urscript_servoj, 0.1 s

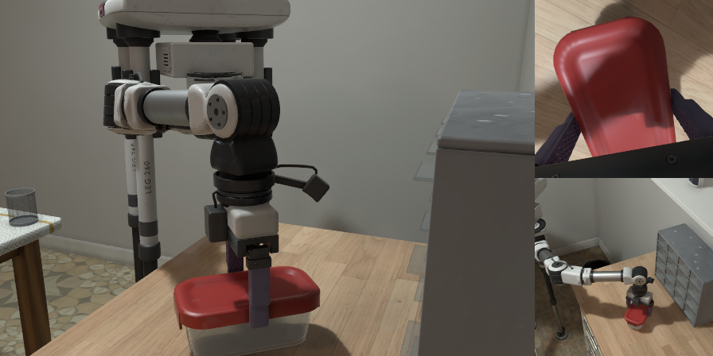R joints 45 100 -90 62 -81 94 -68, 870 -153 977, 1 0 -100, 100 -9 1, 97. Torso joints 623. Camera 1377 -335 1265, -89 37 -26, 38 92 0
servoj([0.7902, 1.7481, -1.5769, 1.0872, -1.4129, 1.6333, -1.1809])
rq_move(30)
set_torso([0.623])

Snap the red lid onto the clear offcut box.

servoj([0.7915, 1.7421, -1.5803, 1.0911, -1.4164, 1.6270, -1.1793])
rq_move(54)
